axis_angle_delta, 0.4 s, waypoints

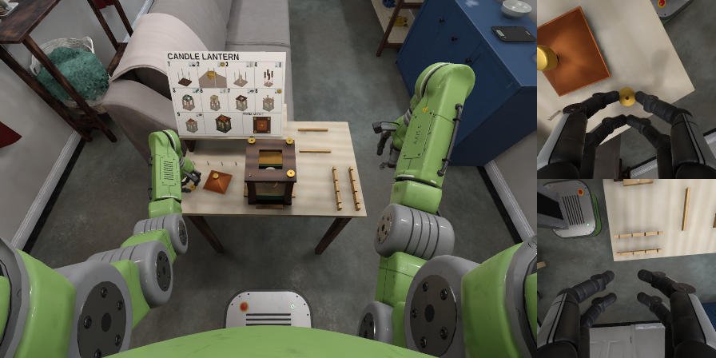R 495 -348 1092, 0 0 -100, 100 -8 0, 32, tips 18 -24 147, 18 24 147, -18 23 146, -18 -23 146. L 552 311 838, 0 0 -100, -79 62 0, 19, tips 19 18 146, 18 -17 146, -18 -6 142, -18 7 143. Base. Camera 101 0 1658, 50 0 -87, 0 -100 0

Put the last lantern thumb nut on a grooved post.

right position: -0.1 0.0 0.0; gripper: 3.3; thumb: 0.0 -0.1 0.0; index: 0.0 0.1 0.0; middle: 0.0 0.0 0.0; ring: 0.0 0.0 0.0
left position: -2.4 -10.8 10.4; rotation: 0.03 0.00 1.00 18.1; gripper: 0.5; thumb: 0.0 -1.2 -0.5; index: 0.0 1.6 -0.6; middle: 0.0 0.5 -0.2; ring: 0.0 -0.5 -0.2
base: 0.0 0.0 0.0
